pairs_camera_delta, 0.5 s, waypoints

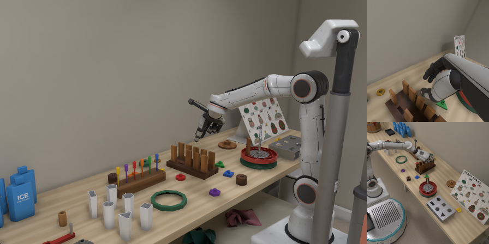R 75 66 1789, -37 78 50, 31 -41 86, 29, tips 21 42 177, 33 92 178, 9 92 178, -14 57 94, -30 56 84. Base. Camera 734, 2 -96 -29

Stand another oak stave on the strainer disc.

position x=-43 y=+7 z=-3 rotation rx=-4.9 ry=+16.5 rz=+12.0 grip=-1 thumb thumb_x=+0 thumb_y=+0 thumb_z=+0 middle middle_x=+0 middle_y=-1 middle_z=+0 ring ring_x=+0 ring_y=+0 ring_z=-1 little little_x=+0 little_y=+0 little_z=+0 | base forward=+0 left=+0 turn_left=+0.0
